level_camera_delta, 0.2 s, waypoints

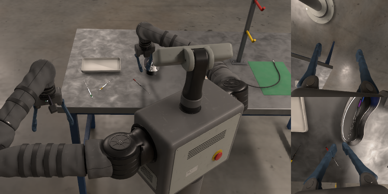R 37 1029 1474, 2 99 15, 95 -6 29, 20. L -320 913 909, 0 100 0, -96 0 -28, 124. Camera 1090, 3 64 77, 100 -4 0

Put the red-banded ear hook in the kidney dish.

R469515441483467499500 L500500500
